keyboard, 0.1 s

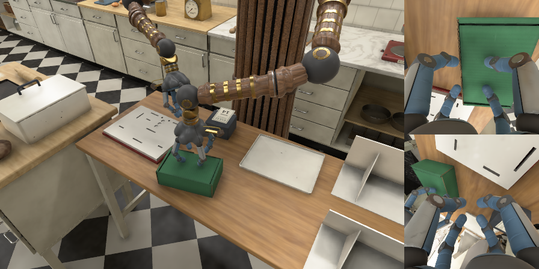R -105 708 993, 23 83 -50, 86 7 51, 38, tips 0 -29 179, 28 0 179, 0 29 179, -29 0 179. L -55 769 790, 2 100 7, 45 5 -89, 79, tips 0 49 179, 50 0 179, 0 -49 179, -49 0 179. Base. Camera 863, -2 65 76, 100 3 0

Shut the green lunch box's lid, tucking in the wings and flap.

R> x1 L> r7
